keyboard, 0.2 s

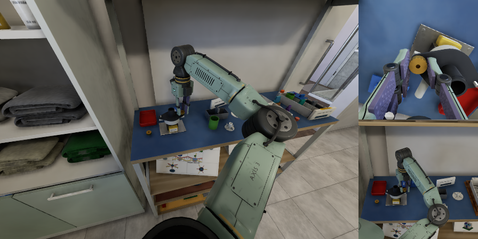R 14 348 504, 0 100 0, -81 0 -58, 25. Camera 451, 0 63 78, 100 0 0

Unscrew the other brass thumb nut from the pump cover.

> z13
